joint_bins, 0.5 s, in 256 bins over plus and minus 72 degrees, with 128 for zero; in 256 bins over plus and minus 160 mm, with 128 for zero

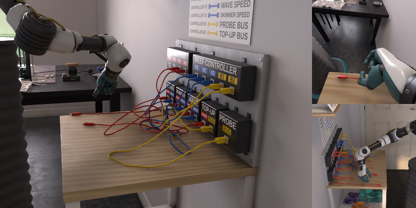R joints -11 56 99 95 -72 -30, 307 -356 68, -38 32 -87, 77 63 -10, 12, tips 17 28 107, 18 66 108, 7 44 74, -10 40 66, -21 39 60. Torso joints 454. Base. Camera -513 -1307 373, 76 59 -26, 62 -79 1

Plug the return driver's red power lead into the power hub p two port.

126 123 123 133 118 99 31 128 128 128 128 128 128 128 128 128 128 128 128 128 128 128 128 128 128 128
